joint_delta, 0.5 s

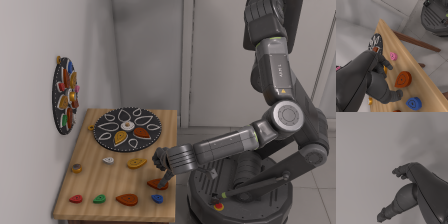R joints 87 37 -64 118 -158 73 -37, 547 -41 1312, 62 76 -19, 78 -61 11, 96, tips 15 -12 123, 21 106 124, 4 106 125, -13 107 122, -28 104 102. L joints -31 48 40 80 99 -83 -128, 239 566 805, 41 7 -91, -16 99 0, 37, tips 15 -11 124, 15 -82 125, 6 -44 74, -10 -41 66, -22 -39 60. Torso joints 335. Base. Camera 0 1349 1685, 21 -76 -61, -96 -27 0

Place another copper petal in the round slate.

L530492463456489513464489t499492500i500509500m500500500r500500500l500499500 B500500500
